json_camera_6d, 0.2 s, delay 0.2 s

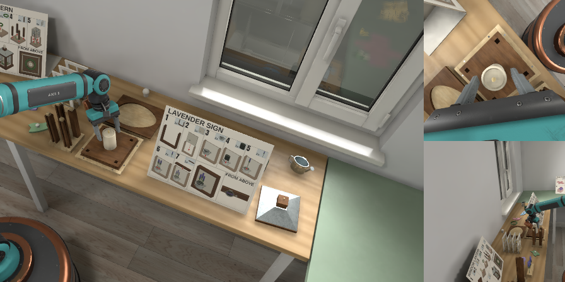R -406 -30 1387, 4 80 61, -76 42 -50, 70. Base. Camera 1953, 15 -63 -76
{"arm": {"position": [-0.406, -0.030, 1.387], "rotation": [0.653, 0.439, -0.617, -0.756, 0.419, -0.502], "gripper": 0.070}, "base": [0.000, 0.000, 0.000]}

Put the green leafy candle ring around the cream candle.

{"arm": {"position": [-0.365, -0.092, 1.344], "rotation": [0.726, 0.402, -0.558, -0.686, 0.482, -0.545], "gripper": 0.070}, "base": [0.000, 0.000, 0.000]}
